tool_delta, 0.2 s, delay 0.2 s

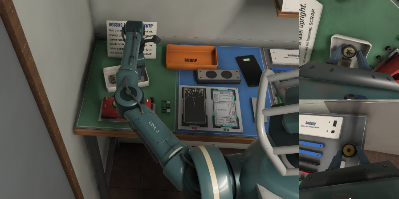R 762 981 949, -18 81 56, 95 1 30, 45. L -53 977 937, 0 100 1, 22 0 -98, 48. Base. Camera 1010, 0 77 63, 100 0 0

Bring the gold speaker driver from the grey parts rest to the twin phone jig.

R515500479500500500490 L500500500
